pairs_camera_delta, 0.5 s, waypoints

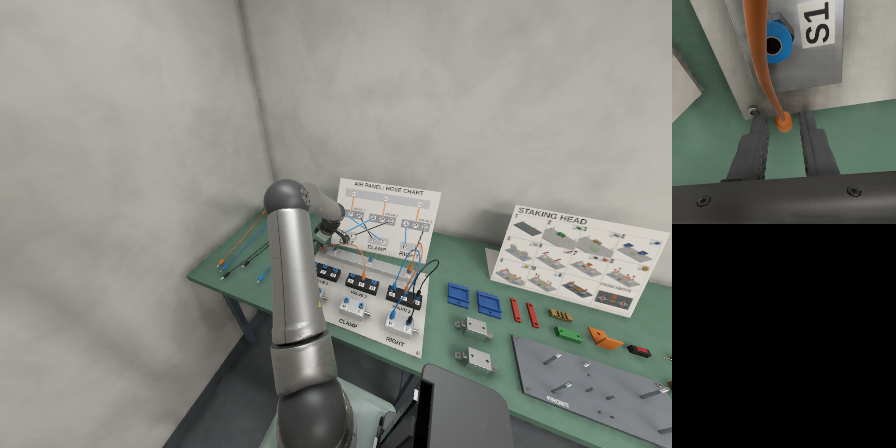R -73 98 998, -31 63 71, -45 56 -69, 24. Base. Head -67 39. Camera 730, 0 -78 -63

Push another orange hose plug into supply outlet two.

position x=+1 y=-11 z=-9 rotation rx=-0.2 ry=+0.2 rz=-0.2 grip=-24
